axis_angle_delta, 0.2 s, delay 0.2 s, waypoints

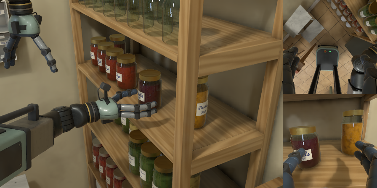R 709 -333 76, 70 -71 0, -71 -70 0, 106, tips 0 -62 146, 12 61 147, -12 61 147. L 620 -25 190, 0 0 -100, 0 -100 0, 126, tips 0 75 145, 12 -74 147, -12 -74 147. Camera -93 -580 496, 86 27 -43, 29 -96 -1

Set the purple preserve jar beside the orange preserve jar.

right position: 2.6 5.2 -0.4; rotation: 0.09 -0.05 -0.99 1.6; gripper: 10.6; thumb: 0.0 -0.1 0.0; index: 0.0 0.0 0.0; middle: 0.0 0.0 0.0
left position: 0.0 0.0 0.0
